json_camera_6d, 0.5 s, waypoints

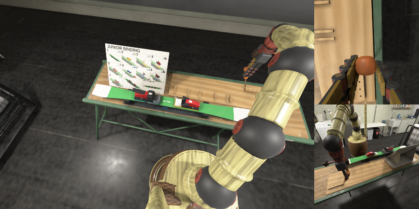R 597 -219 906, 0 46 89, 21 -87 45, 32. Base. Camera 868, 0 -46 -89
{"arm": {"position": [0.597, -0.219, 0.906], "rotation": [-0.977, -0.188, 0.096, 0.211, -0.869, 0.448], "gripper": 0.032}, "base": [0.000, 0.000, 0.000]}

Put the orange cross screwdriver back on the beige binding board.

{"arm": {"position": [0.525, -0.198, 0.980], "rotation": [-0.979, -0.182, 0.092, 0.204, -0.869, 0.451], "gripper": 0.028}, "base": [0.000, 0.000, 0.000]}
